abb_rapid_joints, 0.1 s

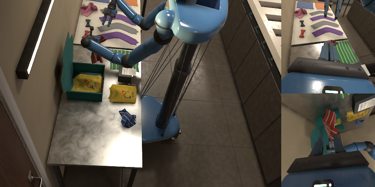R joints 16 23 94 54 -115 -75, 554 -186 319, 8 74 -67, -99 11 0, 35. L joints -7 26 77 62 -95 102, 566 -40 295, -9 -88 -47, -99 10 0, 7. Torso joints 813. Base. Camera 52 1448 1653, 4 -62 -79, -96 -23 13
T_ROB_R: MoveAbsJ [16.4,23.0,94.0,53.6,-114.9,-75.3], vmax, fine, tool0;
T_ROB_R: g_MoveTo 35.1;
T_ROB_L: MoveAbsJ [-6.8,26.0,76.6,62.4,-95.3,101.6], vmax, fine, tool0;
T_ROB_L: g_MoveTo 6.6;
Set_torso [812.9];
Set_base [0.0,0.0,0.0];

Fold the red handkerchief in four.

T_ROB_L: MoveAbsJ [-6.8,26.0,76.7,62.3,-95.3,101.7], vmax, fine, tool0;
T_ROB_L: g_MoveTo 3.7;
